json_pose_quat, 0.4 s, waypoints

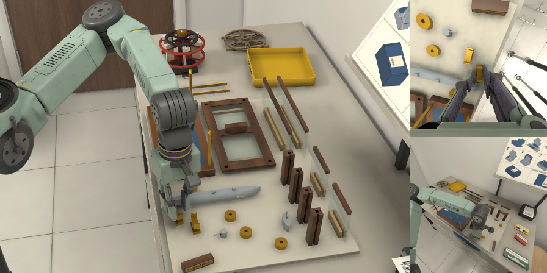R 567 -107 60, 0 0 -100, -96 -29 0, 22. Base. Camera 458 -913 891, 16 76 -62, 98 -20 0
{"arm": {"position": [0.567, -0.107, 0.060], "rotation": [0.001, -0.803, 0.596, 0.000], "gripper": 0.022}, "base": [0.000, 0.000, 0.000]}

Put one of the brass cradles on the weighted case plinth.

{"arm": {"position": [0.567, -0.106, 0.037], "rotation": [0.001, -0.803, 0.596, -0.001]}}
